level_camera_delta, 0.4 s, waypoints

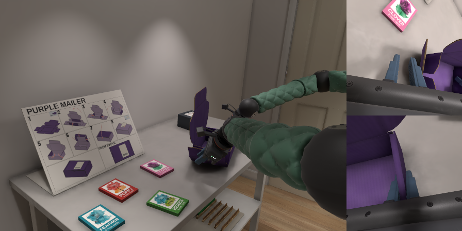R 240 497 1214, -55 81 20, 35 0 94, 9. L 112 441 879, -45 74 51, 31 -41 86, 20. Base. Camera 1347, 1 31 95, 100 -4 0

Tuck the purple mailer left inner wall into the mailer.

R500502499500500500497 L504494511495500501500 B500500500
